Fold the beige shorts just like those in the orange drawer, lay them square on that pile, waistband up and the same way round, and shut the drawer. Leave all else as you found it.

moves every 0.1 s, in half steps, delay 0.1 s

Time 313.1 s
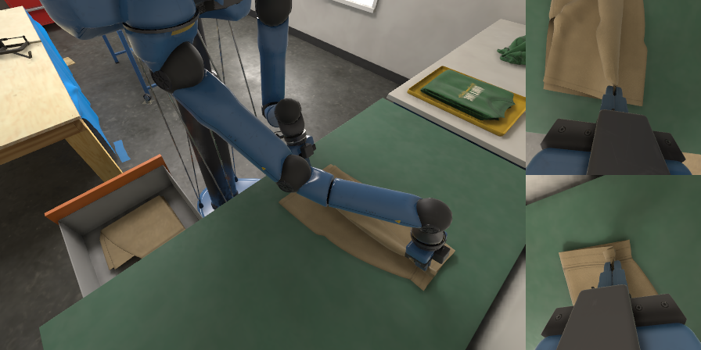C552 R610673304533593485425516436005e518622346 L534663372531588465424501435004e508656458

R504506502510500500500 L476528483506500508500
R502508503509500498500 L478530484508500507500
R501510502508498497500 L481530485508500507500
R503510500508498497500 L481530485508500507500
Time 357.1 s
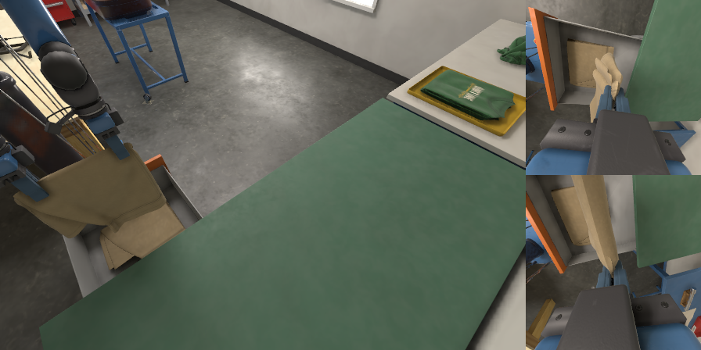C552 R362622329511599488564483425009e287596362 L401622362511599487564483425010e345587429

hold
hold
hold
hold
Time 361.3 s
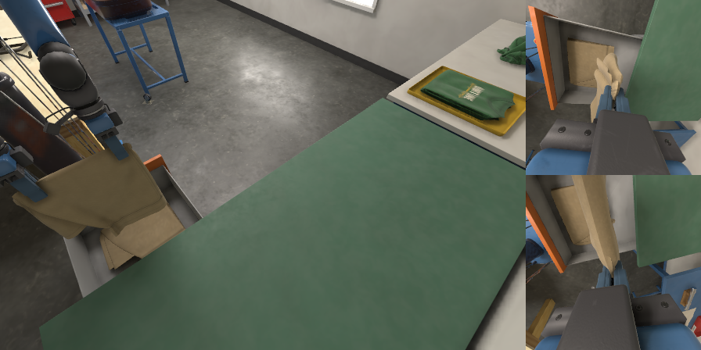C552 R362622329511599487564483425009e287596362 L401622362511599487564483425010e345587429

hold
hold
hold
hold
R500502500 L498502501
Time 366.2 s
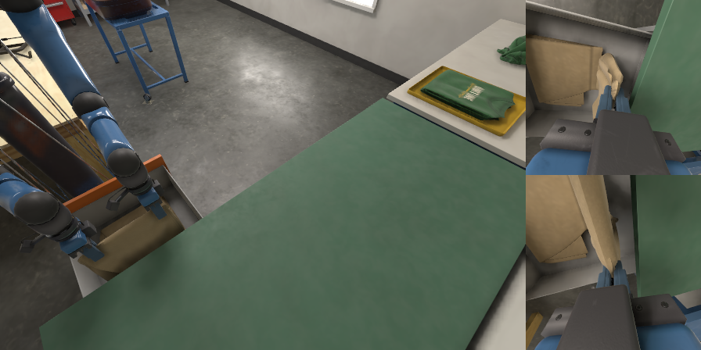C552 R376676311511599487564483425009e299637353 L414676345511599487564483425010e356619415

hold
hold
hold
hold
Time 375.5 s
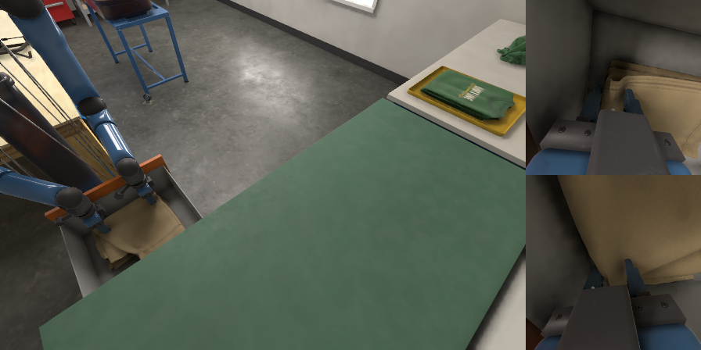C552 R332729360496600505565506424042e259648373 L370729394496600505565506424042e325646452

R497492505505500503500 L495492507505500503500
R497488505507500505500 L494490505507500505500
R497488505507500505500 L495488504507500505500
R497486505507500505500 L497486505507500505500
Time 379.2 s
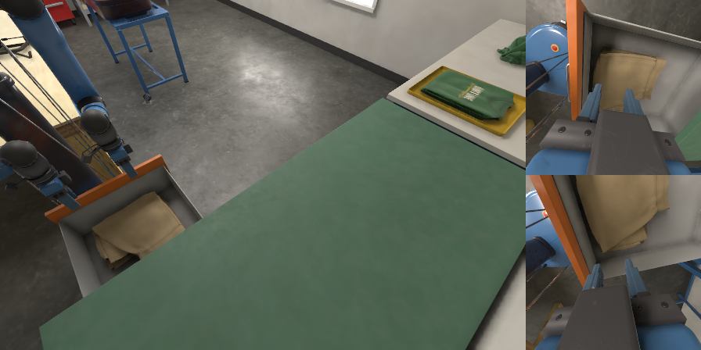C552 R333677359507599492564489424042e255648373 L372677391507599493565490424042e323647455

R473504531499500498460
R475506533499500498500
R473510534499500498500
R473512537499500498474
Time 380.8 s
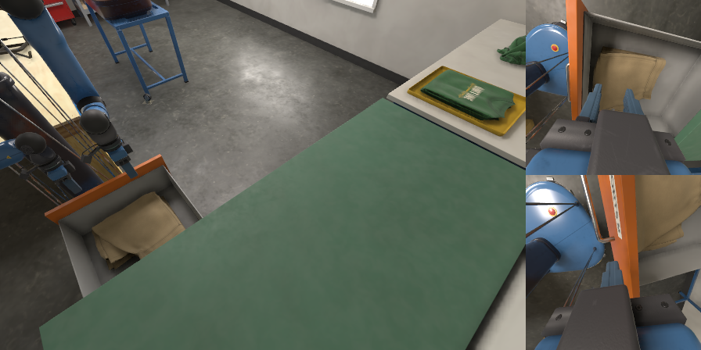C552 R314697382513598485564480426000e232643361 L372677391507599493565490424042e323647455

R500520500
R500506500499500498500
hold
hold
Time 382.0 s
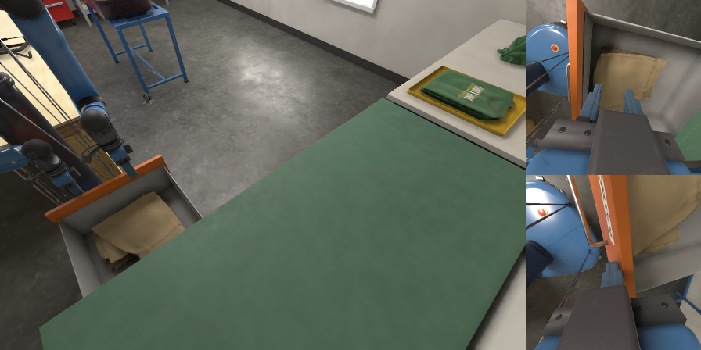C552 R318700378516597482563476426000e232643364 L372677391507599493565490424042e323647455

R518502478495500497500
R520502477493500495500
R522502476492500493500
R523502474492500493500
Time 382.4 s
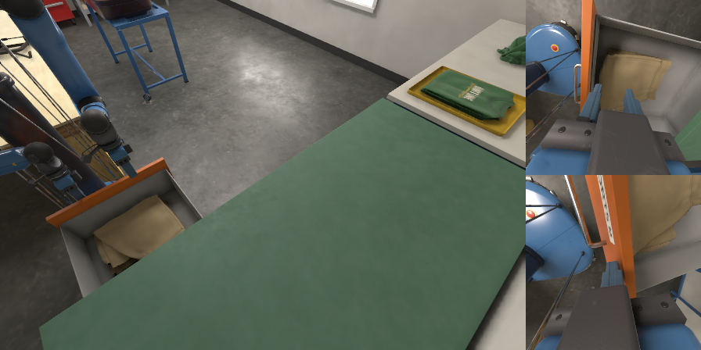C552 R322701373519596477562470427000e233644365 L372677391507599493565490424042e323647455

R523502472492500493500
R525502470492500493500
R527502469491500492500
R528502468491500492500
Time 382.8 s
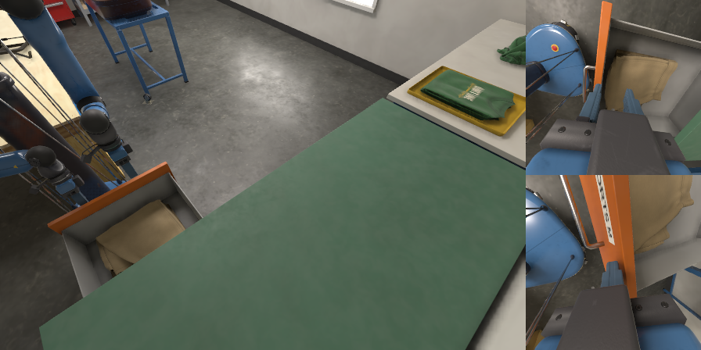C552 R327701366524593472560463429000e235644367 L372677391507599493565490424042e323647455

R529502465490500490500
R529502465488500491500
R529502465489500493500
R530500464491500492500
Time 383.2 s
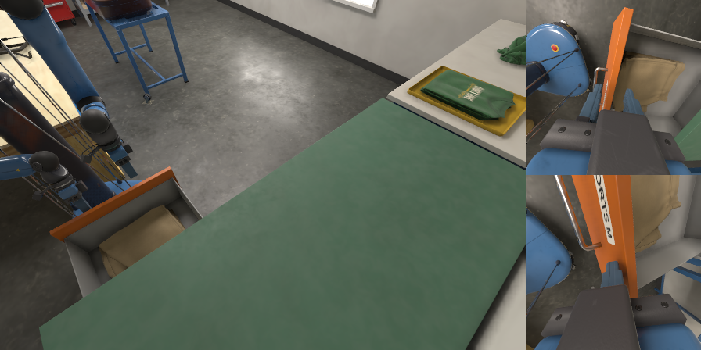C552 R334701359530589464557453432000e237645370 L372677391507599493565490424042e323647455

R532500463491500492500
R532500463491500492500
R533502461491500492500
R533502461489500493500
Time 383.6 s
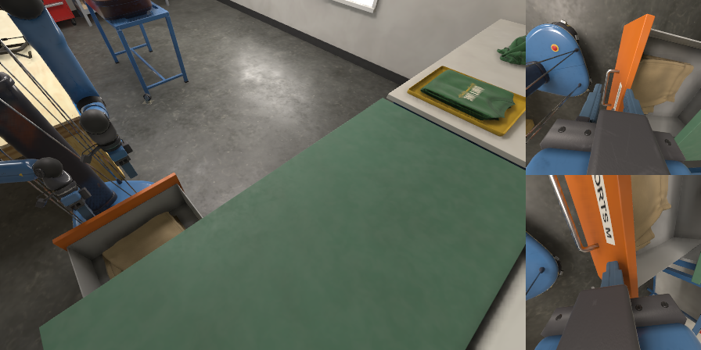C552 R341702350536584459554446436000e240646372 L372677391507599493565490424042e323647455

R533502461489500493500
R533500461491500492500
R533500461491500492500
R532500463491500492500
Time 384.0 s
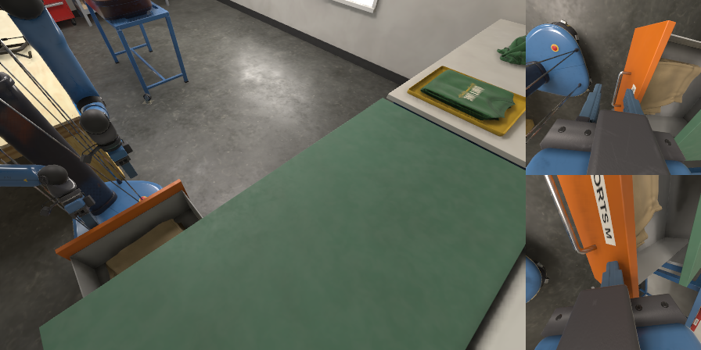C552 R348702342540578453551438440000e245647373 L372677391507599493565490424042e323647455

R533500461491500492500
R533500461489500493500
R533500461489500493500
R532498463492500493500
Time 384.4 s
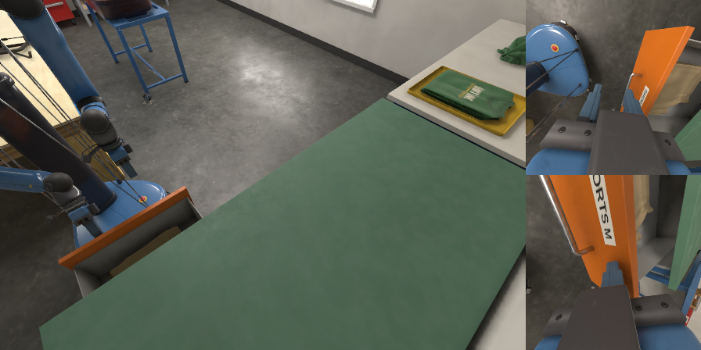C552 R355702333545572447547431445000e251648374 L372677391507599493565490424042e323647455

R532498463495500497500
R531498465498500497500
R531500465498500497500
R530500467496500498500
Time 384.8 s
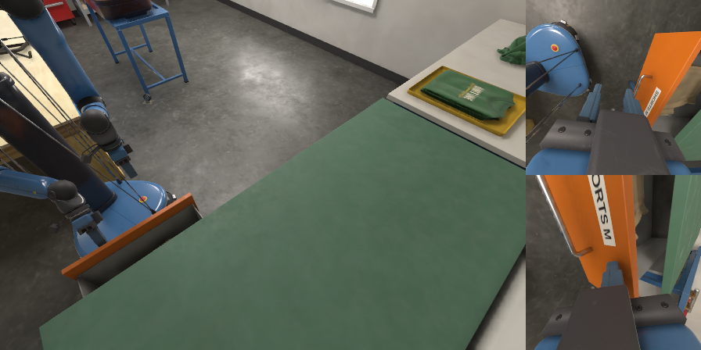C552 R362702325547570445545428447000e258648373 L372677391507599493565490424042e323647455

R528500468496500498500
R528500468
R527500469499500498500
R525500470498500497500
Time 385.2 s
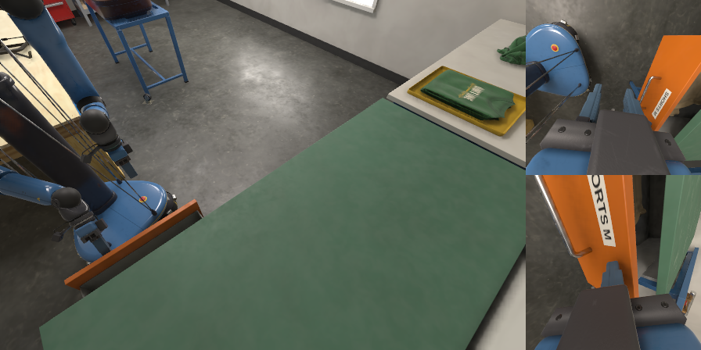C552 R368702318547568444544427448000e265648371 L372677391507599493565490424042e323647455

R522500473
R522500473
R522500476497500500500
R520500477
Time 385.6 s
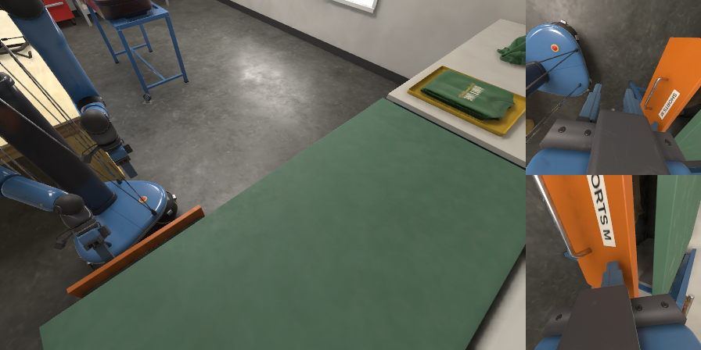C552 R373702312548567443543425449000e270647369 L372677391507599493565490424042e323647455

R518500478499498498500
R517500479498498497500
R515498483
R513498485
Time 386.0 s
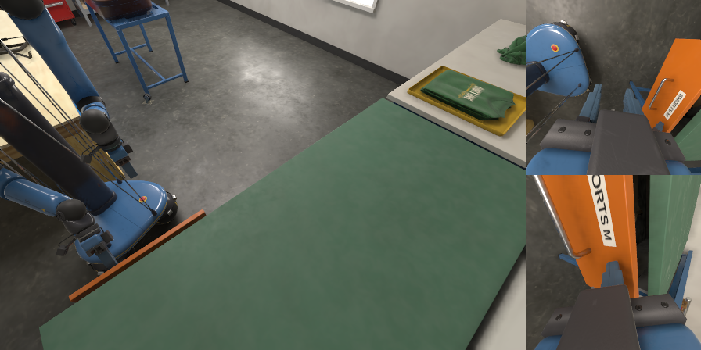C552 R377702308549565443542424450000e274647368 L372677391507599493565490424042e323647455

R513498485
R510498487499500498500
R508498491
R507498492
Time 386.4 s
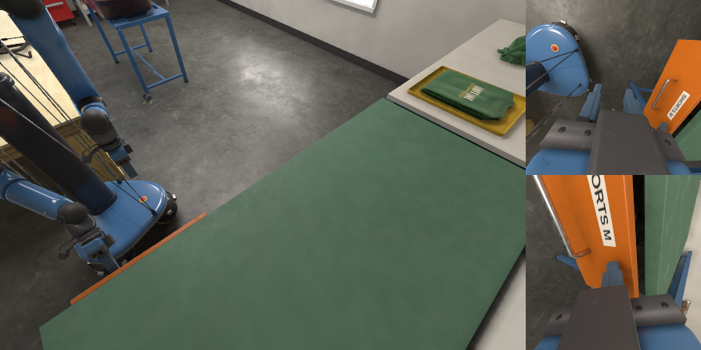C552 R379702305550565442542424451000e277646366 L372677391507599493565490424042e323647455

hold
hold
hold
R503500498
R506500495
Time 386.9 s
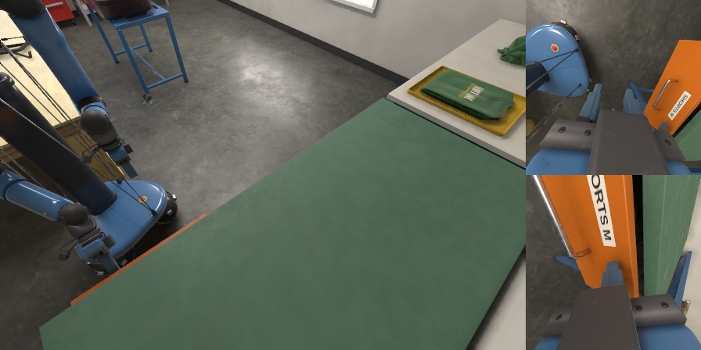C552 R380702305550565442542424451000e278646366 L372677391507599493565490424042e323647455

R507500492
R507500492
R507500492
R507500492
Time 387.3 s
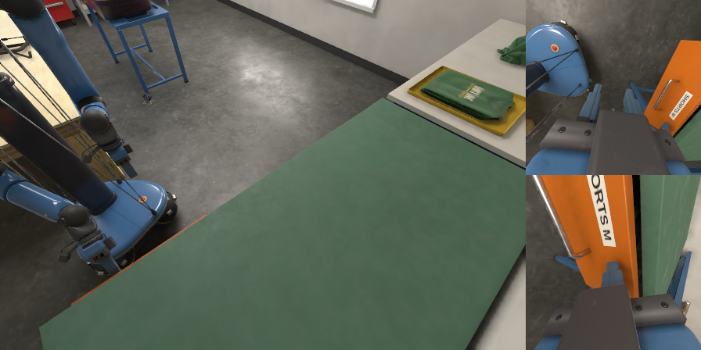C552 R381702303550565442542424451000e279646365 L372677391507599493565490424042e323647455

R507500492
R505500493
R507500492
R507500492
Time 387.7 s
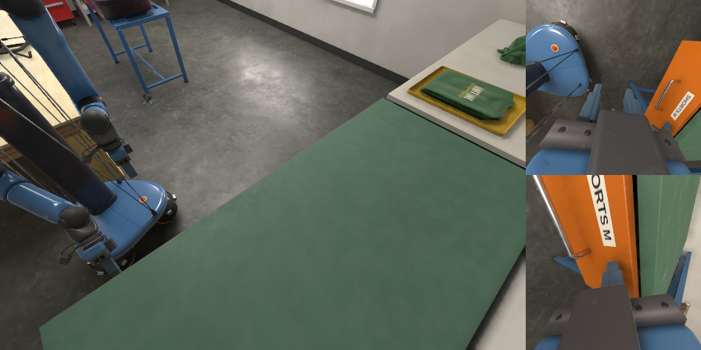C552 R382702302550565442542424451000e281645364 L372677391507599493565490424042e323647455

R507500492
R507500492
R507500492
R507500492
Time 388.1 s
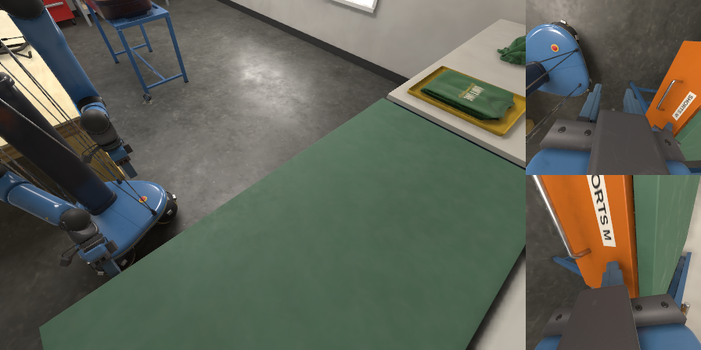C552 R384702300550565442542424451000e282645363 L372677391507599493565490424042e323647455

R507500492
R507500492
R507500492
R507500492
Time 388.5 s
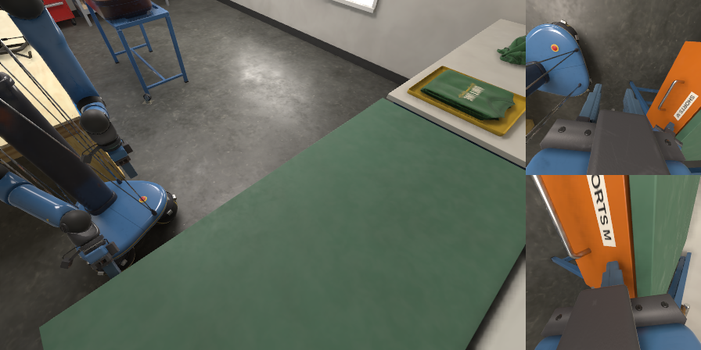C552 R385702299550565442542424451000e284644363 L372677391507599493565490424042e323647455

R510500490
R502500499500500500500
hold
hold
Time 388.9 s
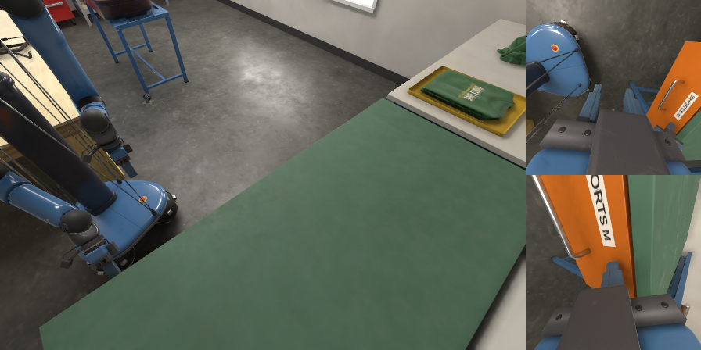C552 R385702299549565442542424450000e284644363 L372677391507599493565490424042e323647455

hold
hold
hold
R493502508
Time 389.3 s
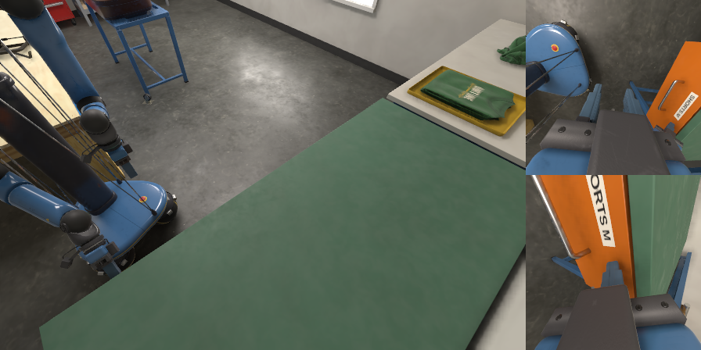C552 R385702299549565442542424450000e284644363 L372677391507599493565490424042e323647455

R485500517499500498500
R477496526
R473490531
R483492521
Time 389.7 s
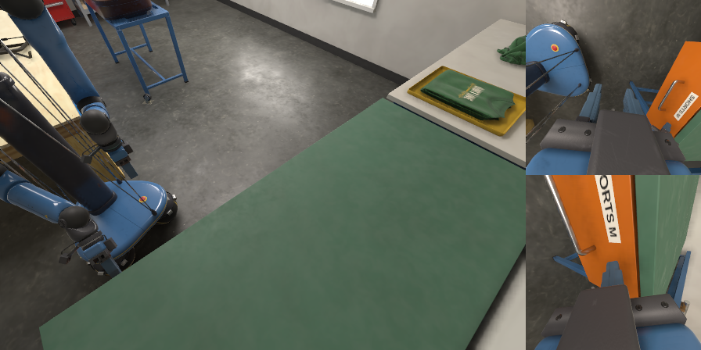C552 R380701304550564442541423451000e278646366 L372677391507599493565490424042e323647455

R495498507
hold
hold
R487494510502500503540 L500500500500500500540
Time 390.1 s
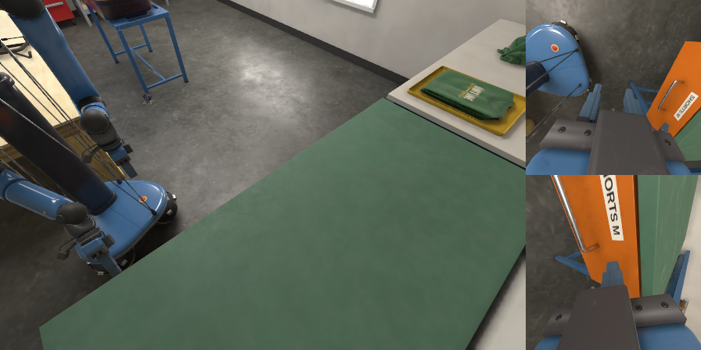C552 R380701305550564442541423451000e277646366 L372677391507599493565490424042e323647455

R474484518505500506540 L498500501500500500540
R466480524508500507540 L498498501500500500540
R463478527508500507540 L500498500500500500540
R460476526509500508540 L500500500500500500540
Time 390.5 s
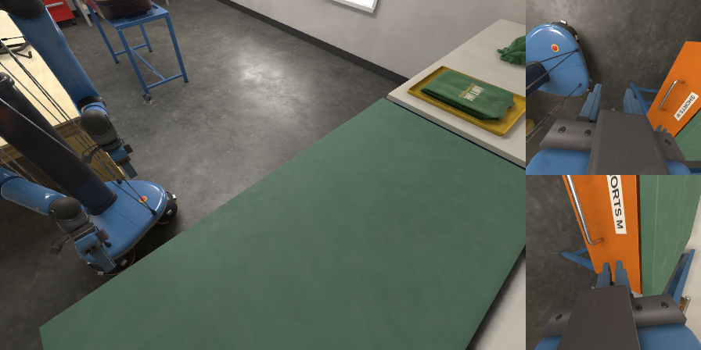C552 R373697310547569445545428447025e270647369 L372677391507599493565490424054e323647455

R457476529510500510540 L500500500500500500540
R455474530509500508540
R457474529511500507540
R458476528511500507500
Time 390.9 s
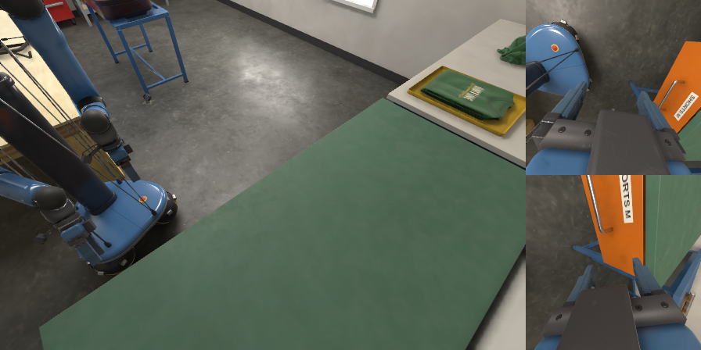C552 R363691316542576451549435442082e263648372 L372677391507600493565490424094e323647455

R460478526509500508500
R467480523508500507500
R474482518507500505500
R483490511504500505500
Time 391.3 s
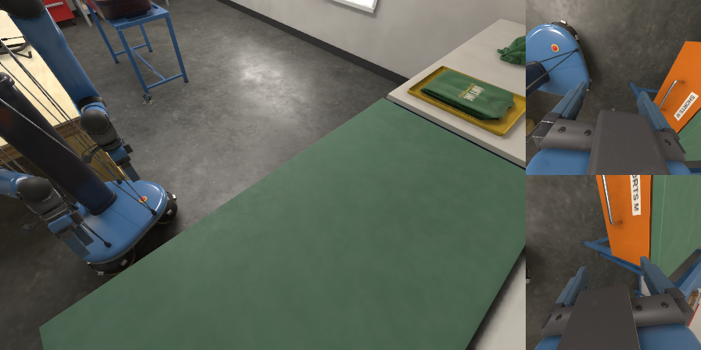C552 R355686321538581456553441438094e257648373 L372677391507599493565490424094e323647455

hold
hold
hold
hold
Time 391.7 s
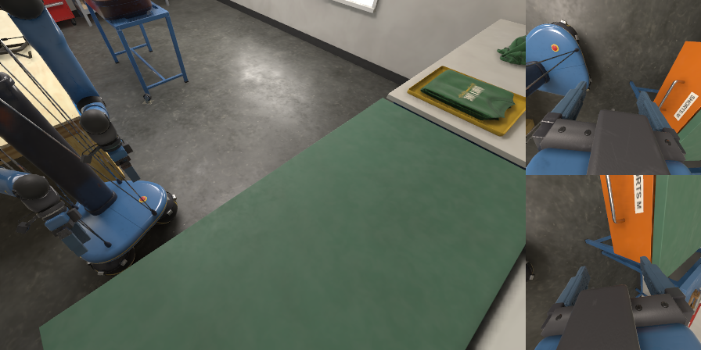C552 R354686322537582456553442438094e257648374 L372677391507599493565490424094e323647455

hold
hold
hold
hold
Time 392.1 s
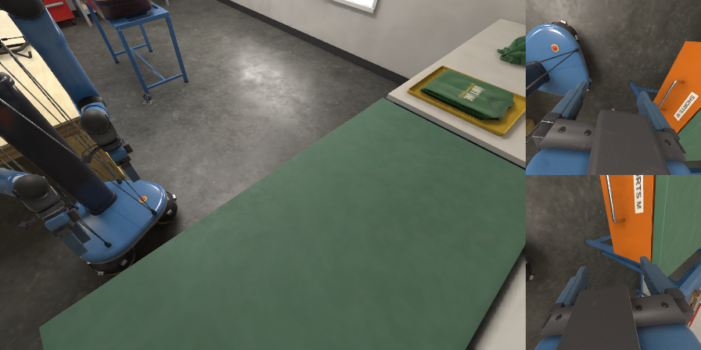C552 R354686322537582456553442438094e257648374 L372677391507599493565490424094e323647455

hold
hold
hold
hold
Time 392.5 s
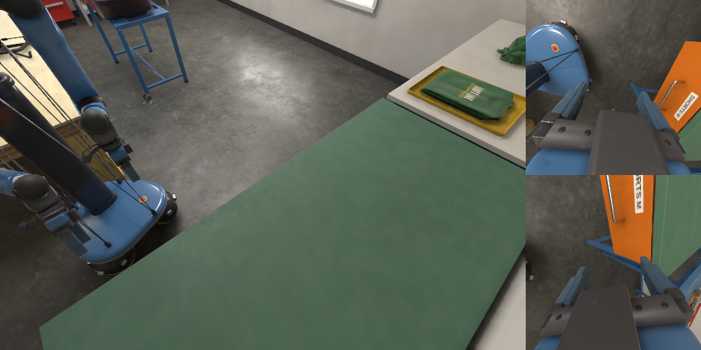C552 R354686322537582456553442438094e257648374 L372677391507599493565490424094e323647455

done
